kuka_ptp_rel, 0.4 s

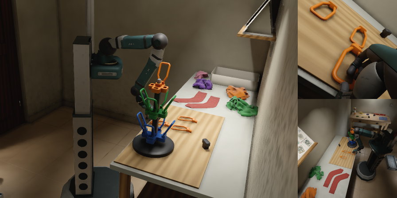R joints 26 71 136 -64 10, 359 -126 869, 6 8 -99, 83 -56 0, 10, tips 17 29 106, 18 64 108, 7 44 74. Torso joints 848. Base. Camera 64 -1761 1727, 14 91 -39, 99 -13 7

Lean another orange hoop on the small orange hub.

PTP_REL {A1 -0.12, A2 2.11, A3 -1.81, A4 -0.30, A5 0.09}
GRIP(3.3)
SET_thumb({thumb_x 0.0, thumb_y 1.8, thumb_z 0.6})
SET_index({index_x 0.5, index_y -5.8, index_z 0.3})
